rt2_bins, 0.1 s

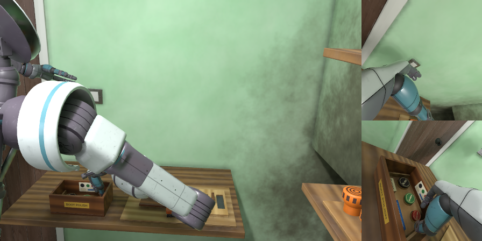R 526 -55 67, 16 -8 -98, 69 72 5, 26, tips 22 25 153, 23 87 154, 9 56 78. L 708 157 558, 15 -97 -20, -92 -21 34, 119, tips 21 13 152, 30 -130 154, 6 -130 154. Camera -679 -621 811, 94 15 -29, 17 -98 3

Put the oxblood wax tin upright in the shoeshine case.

0 127 129 143 128 128 128 202 127 130 128 128 128 128 128 127 132 128 128 128 128 128 128 0 128 128 128 128 128 128 128 128 128
